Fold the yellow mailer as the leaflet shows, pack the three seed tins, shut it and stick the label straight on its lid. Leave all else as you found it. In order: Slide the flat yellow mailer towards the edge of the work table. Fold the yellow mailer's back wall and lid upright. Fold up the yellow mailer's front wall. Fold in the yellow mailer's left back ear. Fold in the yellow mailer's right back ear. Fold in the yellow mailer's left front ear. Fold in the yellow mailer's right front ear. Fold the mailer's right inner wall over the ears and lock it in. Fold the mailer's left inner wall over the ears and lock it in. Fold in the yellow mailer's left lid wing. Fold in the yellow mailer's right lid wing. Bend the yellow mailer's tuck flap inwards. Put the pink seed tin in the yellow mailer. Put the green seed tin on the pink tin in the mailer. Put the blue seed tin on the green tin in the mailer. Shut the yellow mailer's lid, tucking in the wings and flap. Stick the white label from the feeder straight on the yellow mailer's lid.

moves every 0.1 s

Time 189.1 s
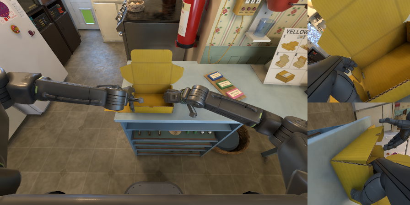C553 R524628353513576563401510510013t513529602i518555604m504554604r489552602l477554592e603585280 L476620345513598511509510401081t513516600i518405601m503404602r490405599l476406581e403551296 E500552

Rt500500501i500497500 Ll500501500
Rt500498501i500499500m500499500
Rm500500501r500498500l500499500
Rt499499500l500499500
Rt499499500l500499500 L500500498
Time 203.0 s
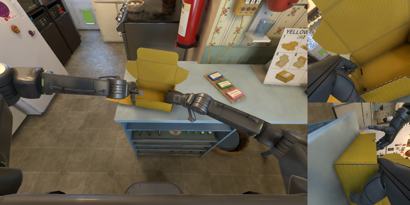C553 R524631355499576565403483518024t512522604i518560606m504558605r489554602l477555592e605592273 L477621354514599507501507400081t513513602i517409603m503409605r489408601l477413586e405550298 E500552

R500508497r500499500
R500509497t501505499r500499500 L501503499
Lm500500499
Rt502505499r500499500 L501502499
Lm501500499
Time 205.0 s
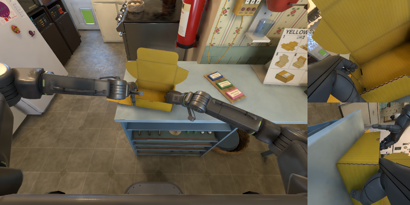C553 R525631355507578562402492520010t513528603i518550603m504551603r490550602l477553592e604591276 L477622354513599508501508400081t513513602i517409603m504409605r489408601l477412586e405550298 E500552

R502506498502498496500t503525488i500491497m500497499 Lm499498500
R502506498502499496500t503521491i499494498m500498499r500497499
Rt502519493i500495499m500499500
R503506498502499497500t502521491i500493498m500498499
R503506498502499496500t503523490i500490497m500495499l500499500
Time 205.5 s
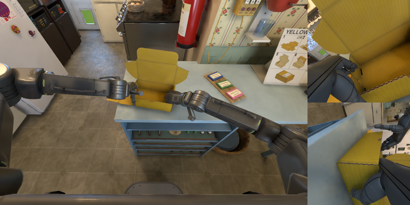C553 R525631354510578562402497519009t513529603i518551604m504551603r489550602l477552592e603590276 L477622354513599507501507400081t513513603i517409603m504408605r489408601l477412586e406550298 E500552

Rm500494499l500497500 Lm498499499
Rt502522491
Rt501520492i499491497
Rt501517493i500493498m500497498
Rt500514495i500495499m500497499 Lr502501501
Rt500512496i500497499m500498499r501499500
Rt500510497i500497500
Rt500509498i500498500m500499500r500499500
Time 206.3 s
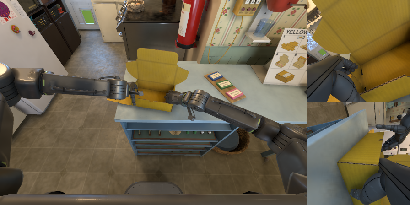C553 R526631354511578562402499519009t513528604i518551605m503550604r490549602l477549592e603590277 L477622354514599507500507400081t513512603i517409603m503408604r490407602l477412585e406550298 E500552

Rt499508498i500498500
R503507498t499507498i500499500 Lr501502500
R503509498t499504499i500500499
Rt499502499i500501500m501500500 Lm499499499
Rt499502499r500499500
R502507499t500501500m500499500r500499500
R501505499t501500500m499501500r500501500l500501500 Lm499499500
R500503500t501499500i500501500m499502500r500502500l500502500
R499500500t500501500i500499500m500501500r500501500l500501500 Ll500499499
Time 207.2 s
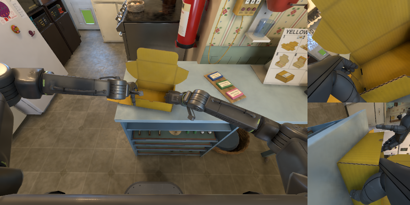C553 R525631354511578562402499519013t513526604i518553605m503552604r489551602l477551592e603590277 L477622354513599507500507400081t513512603i517409603m503409604r489408601l477411585e405550298 E500552

R498497500t500499500i500501500m500501500r500501500l500501500
R498495499t500497500i500503500m500503500r500503500l500503500
R498495499t500490499i500509500m500508500r500509500l500508500 Ll499497498
R499496498t500490500i500508500m500508501r500510500l500509500 Lm501500501r500499500l499497498
Rt500493500i500507500l500509500 Lr499499500
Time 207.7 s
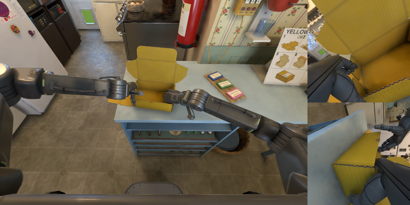C553 R525630354511577563402499519031t512517604i518562605m503560605r489560602l477559592e603590277 L477622354513599507500507400081t513513602i517409603m503408604r490408601l477412586e405550298 E500552

Rt500499500i500504500 Lm501501500
hold
hold
Ri500499500 L500503498
Rt500503500i500501500m500498500r500498500l500498500 L501504498
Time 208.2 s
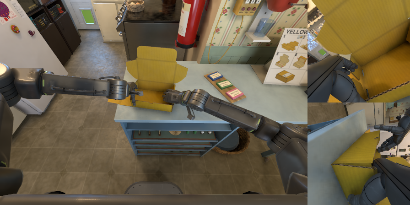C553 R524629354511576563402499519033t513517604i518565605m503561605r489561602l477563592e603590277 L477622354513599507500507400081t513513602i517409603m504409604r489408601l477412586e405550298 E500552

R502501500500499501500t501510498i500495499m500497499r500496500l500496500 L501505498
R504501501501499503500t502522494i500489498m500494498 L501505498t500497501i500503501m500502501r500503501l499500500e509503506
R505501503t503530488i499482496m501491497 L501505499t500494501i500504501m500501500e510503506
R505501503t502522491i499487497 L501503500t500485504i500508503m500503501r500505501l500502501e509502506
Rt501516493i500489497m500490497r500497500l500497500 L501502502t500472504i500513503m500507501e510503506
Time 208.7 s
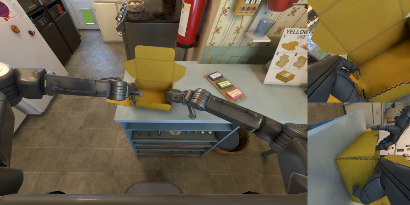C553 R526630356509576564402497518005t514535600i517552603m504553603r489557602l477559592e603589277 L477623354514599507500507400077t513504605i517417606m504411605r489412602l477416588e406551298 E500552

R503501500t501516494i500491498m500491498r500495500l500495500 Lt500501500i500498500m499504501e509503506
Rt502519491i500490497 L500502502t499509498
R501501498500499501500t502520491i500490497m500492498r500496500l500496500 Lt499515497m500499500r500502500
Rt500514495i500492498m500494499r500496500l500496500
Rt499505499i500497500m500497500 L501501498t500501500
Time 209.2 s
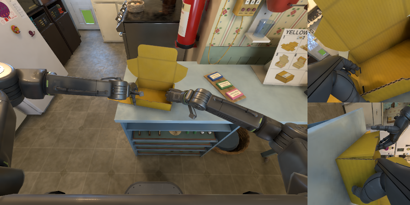C553 R526630356509577563402497518004t514534602i518551604m503551605r489552603l477552592e604589277 L477624356513599507500507400081t512509604i517414605m503414605r489414602l477417588e406551299 E500552

Rt498499501i500501501m500499500
Rt498498501i500502501
Rt498497500i500502500
Rt499500500i499500500m500498500r500499500l500497500
Ri500499500
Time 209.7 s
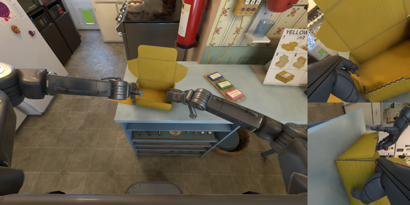C553 R526630356508577564402496518010t512529604i517553605m503551605r489551603l477550592e604589276 L477624355513599507500507400081t512508604i517414605m503414605r489414602l477417588e406551299 E500552

Rt500501500
Ri500501500
R499503498500502500500t500501500i500501500m500500499l500500499
R499504498500503500500t500500499m500501500r500501500l500501500
R499506498t500500499i500498500
R499508498t500501500
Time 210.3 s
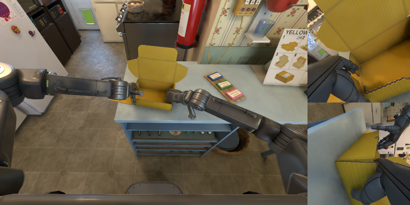C553 R526631356510577564402496520011t512528603i518553605m503552605r489552603l477550592e603590276 L477624355513599507500507400081t512508604i517414605m503414605r489414602l477417588e406551299 E500552

R500509498m500499500
R500510498i500498500
R500510498
R501511498t501500500i500501500m500497500r501496499l500499499
Rt502508498i500496499m501497499r501494499l500497499
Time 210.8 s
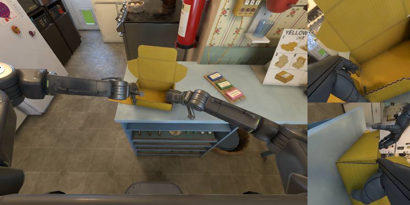C553 R526632357510577563402496520011t511527604i518552605m503551606r489550602l477550592e603590277 L477624356514599507500507400081t512508604i517414605m503414605r489414602l477417588e407551299 E500552

Rt504524491i499488496m501493497
Rt506537479i499480491m501490494r501494498
Rt507539475i499480490m500489494r501493497l501498500
Rt507539476i499480490m500489495
R500509499503500500500t507537477i498484492r500495498
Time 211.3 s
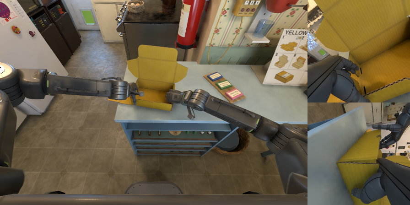C553 R526632357510578562402497521003t511531604i518546604m503547604r490548602l477548592e603590278 L477624356514599508501508400081t512508604i517414605m503415605r489414602l477417588e407551299 E500552

Rt507535478
R501509499t506533482i499486494m501493497
R501510499t506529485i500488495m501494498r500496498
R501511499t505526488i501490496m501495498
R501512499t505523489i502492496m501496498r501497499
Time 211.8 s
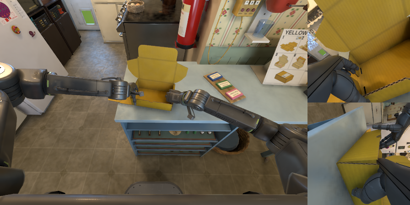C553 R526632357510578562402496521004t510530604i517546604m503547604r489548602l477548592e603590278 L477624356514599508501508400081t512508604i517414605m503415606r489414602l477417588e407551300 E500552

R501513499t504521491i501493497m501497498r501497499 Lm500499499
Rt504519493i500494498m500497499
Rt505521491i500493497
Rt505523490i500492497m500496499 Lm500498500
Rm500496498
Rt505524489i500491496
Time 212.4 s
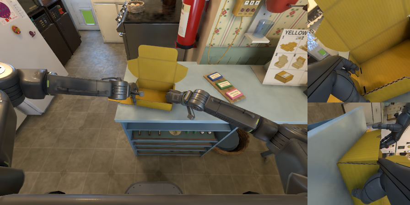C553 R526632357510578562402496521004t510530604i518546604m503547604r490548602l477548592e602591278 L477624356514599508501508400081t512508604i517414605m503414605r489414602l477417588e407552300 E500552

hold
hold
Lm500498500
Rt502512496i499496498m500498499r500498499l500499500
Rt500499500i500501500m500501500r500501500l500501500
hold
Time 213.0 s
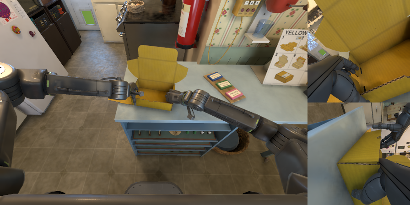C553 R526633357510578561402496521007t510528604i518547604m503548604r490548602l476548592e602591278 L477624356514599507501507400081t512508604i517414605m503415605r489414602l477416588e407552300 E500552

Rt501499500i500502500m500502500r500502500l500502500
Rr500502500l500502500
Ri500501500 Lm500501500
Ri500499500
Rt501500499i501500500m500501500r500501500l500501500
R502508499t501497499i500503500m500504500r500503500l500503500
R502505499t501499499i500501500m500501500r500501500l500501500
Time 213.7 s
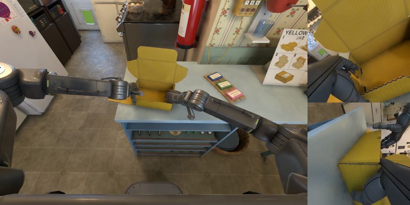C553 R526633357510579561402496521011t510526603i519549604m503551604r490551602l476552592e603591277 L477624356514599507500507400081t512508604i517414605m503414605r489414602l477416588e407551299 E500552

R502502499t501494501i500507501m500506501r500508500l501508500
R501498500t501497501i500505501m500504501r500505500l501506500
R500495499t501494501i500509501m500508501r500507500l500509500
R499493499r500504500
R499493498m501504500l500504500
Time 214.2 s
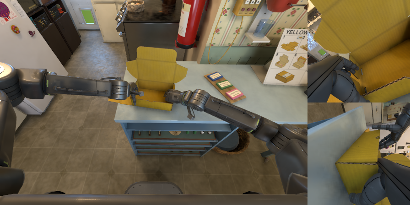C553 R526631356510577563402496521026t512520604i518558605m503559605r490560602l476561592e603590276 L477624355513599507500507400081t512508604i517414605m503414605r489414602l477416588e406551299 E500552

R499495498i499502500
Rt501499500
hold
hold
Rr500499500 L500499498
R501501497t500504500i500496500m500495500r500495500l500496500 L500490498
